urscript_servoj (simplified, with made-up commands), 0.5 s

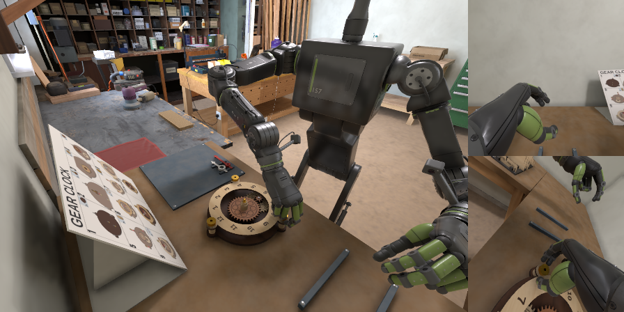R joints 82 15 -100 83 86 -41 -3, 484 85 909, -1 -1 -100, 31 95 -1, 31, tips 15 24 124, 24 70 125, 6 70 125, -10 40 66, -21 39 60. L joints 8 36 7 105 63 -34 12, 566 308 1029, 60 -56 -58, -78 -24 -58, 50, tips 15 -15 124, 23 -79 126, 6 -79 125, -10 -41 66, -21 -39 59. Torso joints 461. Base. Camera 886 252 1362, -63 -55 -54, -67 75 2
right: servoj([1.4323, 0.2538, -1.7436, 1.4508, 1.4941, -0.7138, -0.0560])
right: rq_move(172)
right: set_thumb([0.015, 0.024, 0.124])
right: set_index([0.024, 0.070, 0.125])
right: set_middle([0.006, 0.070, 0.125])
right: set_ring([-0.010, 0.040, 0.066])
right: set_little([-0.021, 0.039, 0.060])
left: servoj([0.1391, 0.6318, 0.1185, 1.8367, 1.1039, -0.5860, 0.2173])
left: rq_move(123)
left: set_thumb([0.015, -0.015, 0.124])
left: set_index([0.023, -0.079, 0.126])
left: set_middle([0.006, -0.079, 0.125])
left: set_ring([-0.010, -0.041, 0.066])
left: set_little([-0.021, -0.039, 0.059])
set_torso([0.461])
set_base([0.000, 0.000, 0.0000])

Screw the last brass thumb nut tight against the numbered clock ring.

right: servoj([1.3066, 0.0792, -1.4837, 0.9960, 1.9164, -1.2035, -1.2043])
right: rq_move(195)
right: set_thumb([0.015, 0.028, 0.124])
right: set_index([0.024, 0.065, 0.125])
right: set_middle([0.006, 0.065, 0.125])
left: servoj([0.1396, 0.6325, 0.1195, 1.8385, 1.1030, -0.5881, 0.2200])
left: set_index([0.023, -0.079, 0.125])
left: set_little([-0.021, -0.039, 0.060])
set_torso([0.460])
